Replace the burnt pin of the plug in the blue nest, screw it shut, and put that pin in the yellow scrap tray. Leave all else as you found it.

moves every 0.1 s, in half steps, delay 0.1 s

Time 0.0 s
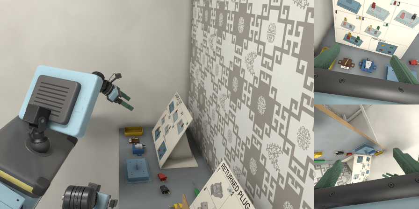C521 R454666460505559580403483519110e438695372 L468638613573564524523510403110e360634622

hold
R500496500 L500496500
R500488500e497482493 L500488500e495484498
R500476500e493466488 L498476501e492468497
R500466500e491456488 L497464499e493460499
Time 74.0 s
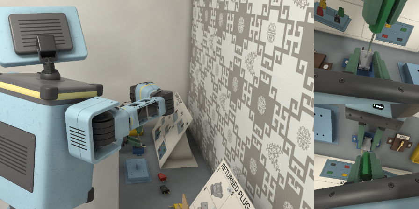C521 R477674610500600500437500578017e507608539 L478695608591539513514500401029e362686564

R500504500500388500500
R500502500500388500500
R502504499500388500500
R502504499500388500500
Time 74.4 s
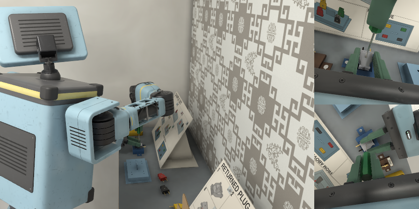C521 R477674610500600500400500504017e507609539 L478695609591539513514500401029e362686564

R500504500500390500500
R500502500500390500500
R500502500500388500500
R500504500501388502500
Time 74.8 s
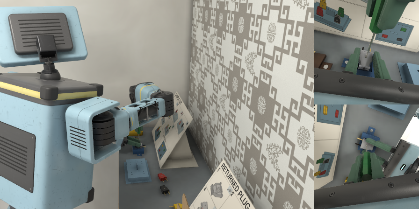C521 R477674610500600500439500421017e508610539 L478695608591539513514500401029e362686564

R501504502501390502500
R501502502500390500500
R500502500500388500500
R500502500500388500500e500494500
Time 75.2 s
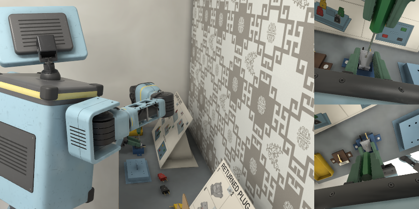C521 R477674610500600500508500400017e508610539 L478695608591539513514500401029e362686564

R500502500498390501500
R500502500498390501500
R500504500501388502500
R500502500501388502500
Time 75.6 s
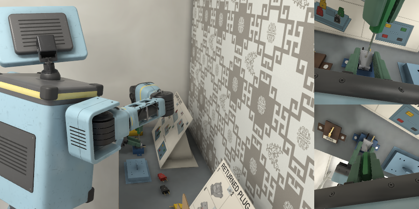C521 R477674610500600500586500449017e508610539 L478695608591539513514500401029e362686564

R500502500500390500500
R500502500500396500500
R500502500500436500500
R500502500500478500500
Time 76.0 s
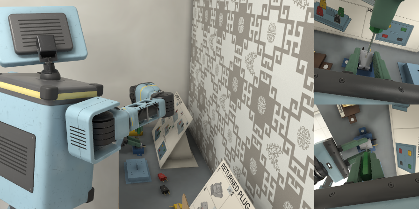C521 R477674610500600500599500513017e508610539 L478695608591539513514500401029e362686564

hold
hold
R500488500
R500476500
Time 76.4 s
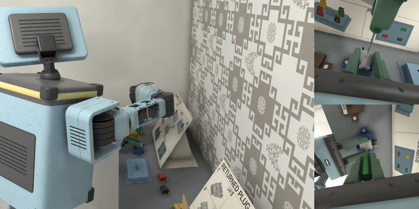C521 R477674610500600500598500518017e508610539 L478695608591539513514500401029e362686564

R500466500
R500470500 L499500498
R500482500 L499490498
R500494500 L500482500
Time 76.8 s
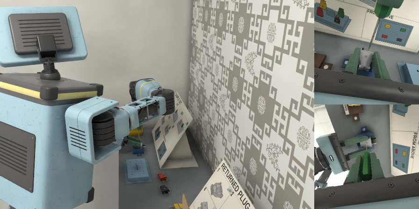C521 R477668610500600500598500517017e508607539 L478694608591539513514500401029e362686564

L500484500
L496494500
L478500498
R501502497502500499500 L459500495
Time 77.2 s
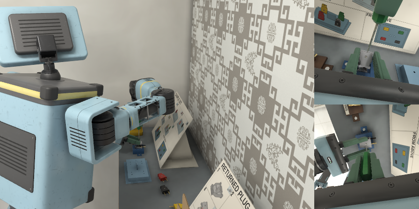C521 R477668610500600500599500517017e508607539 L476692608591539513514500401029e361686564

R507508484516500502500 L449500492
R513514469532500504500 L447500491
R517516461539500506500 L449502492
R513512462535500506500 L456500492
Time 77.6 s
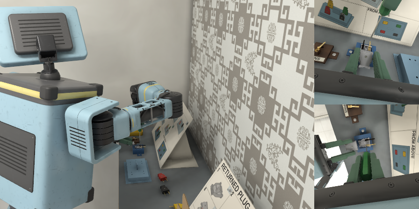C521 R480670604498598520599499517017e520608527 L465692607591539513514500401029e350688562

R506508478520500503500 L474500495
hold
L499502503
hold
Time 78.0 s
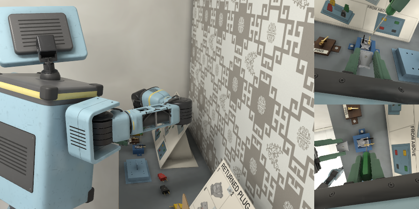C521 R480671601496596529599498517017e525610521 L461692606591539513514500401029e347688561

hold
hold
hold
R500498500 L500524500
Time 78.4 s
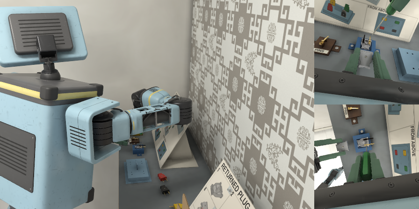C521 R480671601496596529599499517017e525610521 L461692606591539513514500401029e347688561

R500496500 L500546500
L500548500
L501538502
L499526503
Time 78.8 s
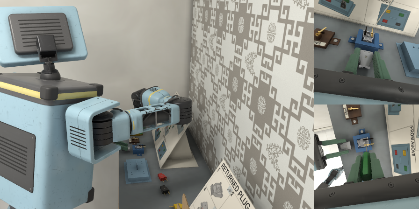C521 R480671601497596529599498517017e525609521 L461700606591539513514500401029e346688561

L498516501
L500510500
L500504500500500500514
hold
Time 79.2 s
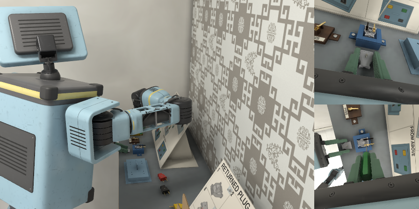C521 R480670601497596529599498517017e525609521 L461704606591539513514500401035e345688561

hold
hold
hold
hold
L508470503493502503493
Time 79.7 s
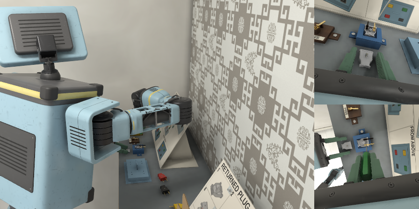C521 R480671601497596529599498517017e525609521 L461704606591539513514500401043e345688561

L516446507481504506473e535496518
L529448512466504512500
L543464515455506516487
L564474520462506513500
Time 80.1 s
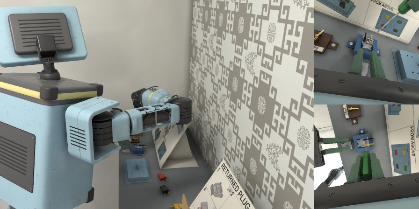C521 R480670601497596529599498517017e525609521 L466694608589546502512482402009e352687565

L581486519473504509500
L579504514486502503500
L564516509
L535526506
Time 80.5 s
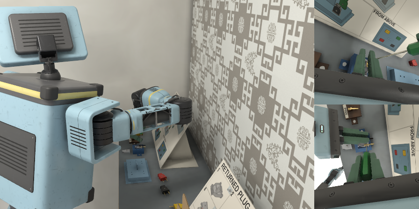C521 R481671601497596529599498517017e525609521 L484694612586550491510465407008e373679576

L512526504
L501518502
L498506501500500500492
hold
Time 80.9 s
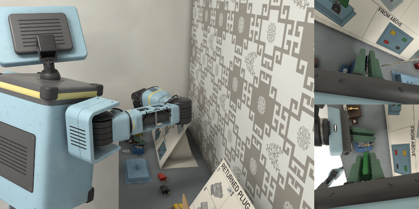C521 R480671601497596529599498517017e525609521 L485697612586549491510466407006e374679576

hold
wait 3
R498518505
R498536512
R498534512
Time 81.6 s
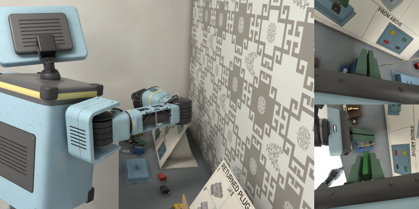C521 R480673602497596529599499517017e524612522 L485697612587549491510466407002e374679576

R499522507
R500516504
R500514504
R500510504
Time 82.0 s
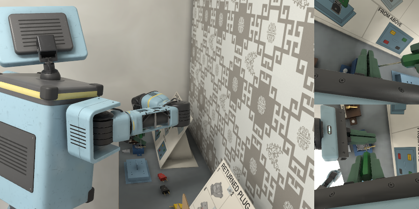C521 R480678604497596529599498517017e523613523 L485697612587549491510466407002e374679576

R499508503
R499510503 L500498500
R499512503 L500496500
R499514503 L500492500
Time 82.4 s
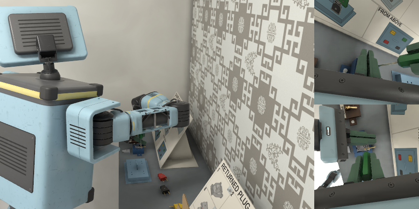C521 R480679604497596529599498517017e522614524 L485697612586550491510466407002e374679576

R500516504 L500490500
L501490502
L501492502
L501492504
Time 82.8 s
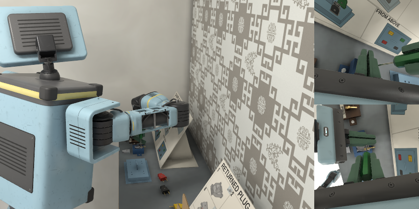C521 R480679604497596529599498517017e522614524 L485695612586550491510466407002e374678576

L501494504
hold
hold
hold
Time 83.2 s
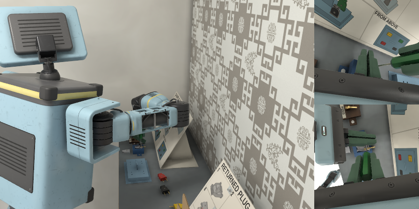C521 R480679604497596529599498517017e522614524 L485694612586550491510466407002e374678576

hold
hold
L501498504
hold
L501500504
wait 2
R499496498 L497480520501498502500
R501474491e509478490 L492462540503496503500
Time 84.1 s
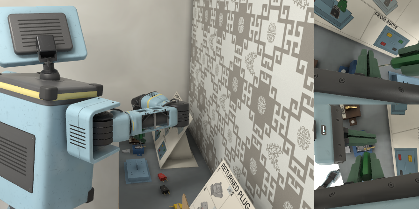C521 R480679604497596529599498517017e523614524 L485694613586550491510466407002e374678577

R501454487 L482468563510492504500
R502454484 L471490578514490507500e495484530
R500474489 L467502589514488509500
R500490500498502501500 L470504592517486510500
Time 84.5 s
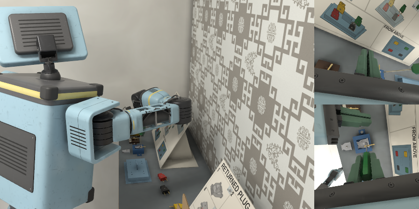C521 R480670601497596529599498517017e525609521 L480689628584554501517474405002e373674585

R499494509494516502500 L471504594517484510500
R498490516489530504500 L468504593517486510500
R497486519486540503500 L467504591517486510500
R496486521484546504500 L467504589516486509500
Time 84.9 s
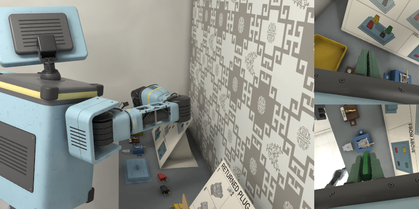C521 R480669603498597525600501505017e523608524 L474689646579559515528486405002e372670590

R496484523483548505500 L471504578514488507500
R496484521483548505500 L477502565512490508500
R494484522484546504500 L487502538509494505500e507492506
R494484522484546504500
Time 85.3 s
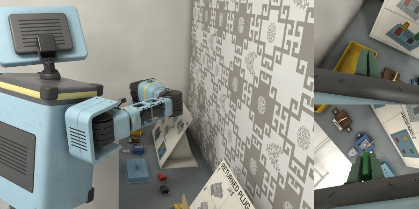C521 R479665608501599511594502465017e513605535 L468690664573562529537500407002e372665596

R494484517484542504500
R495488515488532503500
R497494510494518502500
R499498503498506501500
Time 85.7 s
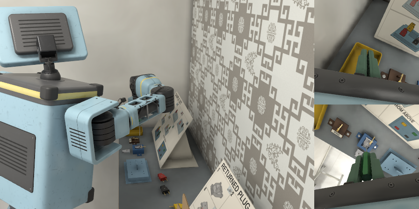C521 R478662612500600500580500440017e506604540 L467690664573562530537500407002e372666596

hold
hold
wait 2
R502502499
R503504501 L499502498
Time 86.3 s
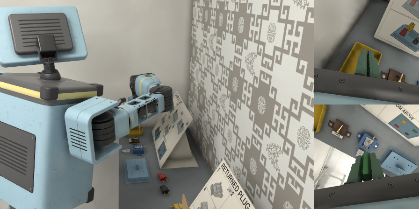C521 R478662612500600500580500439017e506604540 L467690664573562530537500407002e372666596

hold
R500500500
hold
hold
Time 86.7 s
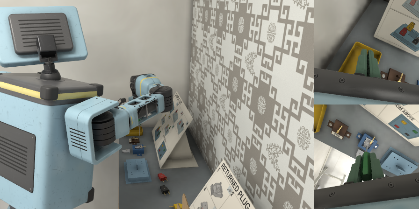C521 R478662612500600500580500440017e506604540 L467690664573562529537500407002e372666596

L498522494
L496544491
L497548493
L499538498
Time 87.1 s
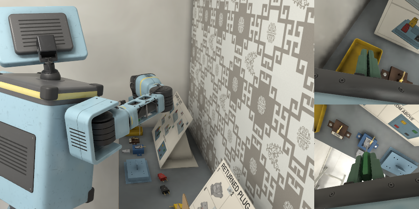C521 R478662612500600500580500440017e506604540 L467695663573562529537500407002e371667594

R500500500 L500532500
L500528500
L500518500
L500506500500500500512
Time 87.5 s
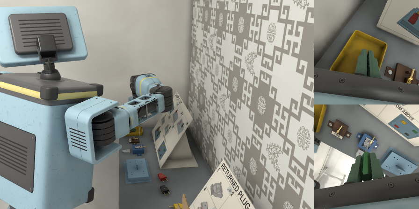C521 R478662612500600500580500439017e506604540 L467702663573562529537500407002e371668593

hold
hold
hold
hold
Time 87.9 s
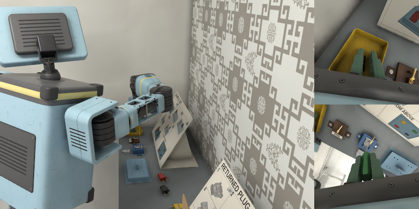C521 R478662612500600500580500439017e506604540 L467703663573562529537500407014e371668593

hold
L500470500
L500440494499502498503
L500438468501514493500
L501458437503526490505
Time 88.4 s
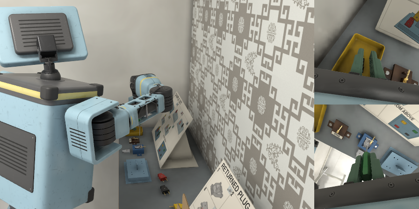C521 R478662612500600500580500440017e506604540 L467696662574561529537500407014e370668594

L501482416504532488500e467528477
L504500408504530488500
L506516418501518493500
L507520437
